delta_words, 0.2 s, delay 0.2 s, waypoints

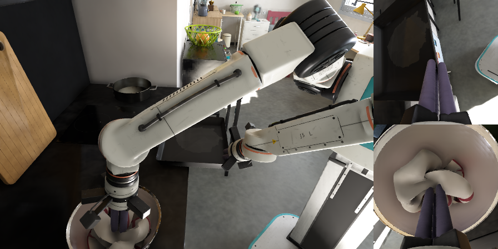R -147 509 311, -15 98 -10, -92 -17 -35, 9. L 161 550 620, -17 73 66, 96 28 -6, 9. Camera 570, 1 56 83, 100 -3 0

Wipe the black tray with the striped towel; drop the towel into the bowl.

R right 1 open 46 L right 0 tipaway 0 close 8
